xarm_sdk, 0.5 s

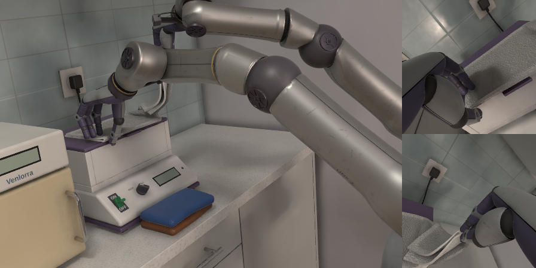R 677 -164 1230, 29 -22 -93, 73 -58 36, 0, tips 16 44 138, 23 58 139, 5 57 139, -12 52 134. L 749 43 1094, 28 -7 -96, -93 22 -29, 36, tips 17 -25 137, 25 -77 138, 6 -78 137, -14 -78 134. Camera 104 892 1368, 40 -87 -27, -91 -39 -10
right.set_servo_cartesian([677.4, -164.1, 1230.0, 158.9, -0.4, 51.6])
right.set_gripper_position(0)
right.move_thumb(15.6, 44.1, 138.1)
right.move_index(23.0, 58.0, 138.7)
right.move_middle(5.5, 57.5, 139.4)
right.move_ring(-11.9, 52.3, 133.9)
left.set_servo_cartesian([749.5, 42.6, 1093.8, -163.4, -0.2, -103.2])
left.set_gripper_position(290)
left.move_thumb(16.7, -24.9, 137.1)
left.move_index(24.8, -77.2, 137.9)
left.move_middle(5.5, -77.8, 137.5)
left.move_ring(-14.2, -78.2, 134.0)

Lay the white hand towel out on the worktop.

right.set_servo_cartesian([677.4, -164.1, 1230.1, 158.9, -0.4, 51.6])
right.move_thumb(20.0, 79.2, 122.3)
right.move_index(20.9, 38.4, 129.8)
right.move_middle(5.5, 44.8, 132.8)
right.move_ring(-12.5, 53.0, 134.0)
left.set_servo_cartesian([749.1, 42.4, 1093.8, -163.3, -0.2, -103.2])
left.set_gripper_position(183)
left.move_thumb(16.8, -33.1, 137.2)
left.move_index(24.6, -70.2, 138.0)
left.move_middle(5.5, -72.1, 137.5)
left.move_ring(-14.0, -69.7, 134.0)
